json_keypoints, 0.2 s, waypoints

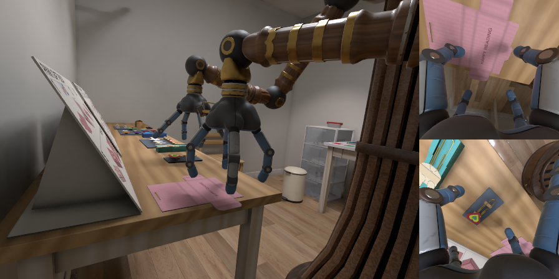R 593 -412 83, 0 0 -100, -11 99 0, 139, tips 0 -83 179, 146 0 158, 0 75 179, -146 0 158. L 609 -64 60, -1 1 -100, -40 -92 0, 145, tips 0 83 179, 82 0 179, 0 -82 179, -82 0 179. Camera 841 352 211, -39 -91 -15, -92 38 7
{"right": {"points": [593.2, -412.0, 202.9, 601.2, -490.9, 82.9, 584.5, -333.1, 82.9], "thumb": [0.0, -83.1, 179.3], "index": [146.0, 0.0, 157.6], "middle": [-0.1, 75.2, 179.2], "ring": [-146.0, 0.0, 157.6]}, "left": {"points": [610.1, -65.1, 179.8, 576.8, -140.2, 59.6, 642.1, 11.4, 60.1], "thumb": [0.0, 83.0, 179.2], "index": [82.1, 0.0, 179.1], "middle": [0.0, -81.7, 179.1], "ring": [-81.8, 0.0, 179.0]}}

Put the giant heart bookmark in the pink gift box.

{"right": {"points": [593.4, -412.1, 202.7, 600.2, -482.1, 82.7, 585.8, -342.0, 82.8], "thumb": [0.0, -75.1, 179.3], "index": [145.9, 0.0, 157.7], "middle": [-0.1, 63.2, 179.2], "ring": [-145.9, 0.0, 157.7]}, "left": {"points": [634.7, -79.4, 182.8, 595.6, -150.5, 62.8, 673.8, -8.2, 62.9], "thumb": [0.0, 85.0, 179.2], "index": [81.1, 0.0, 179.1], "middle": [0.0, -80.7, 179.0], "ring": [-80.8, 0.0, 179.0]}}
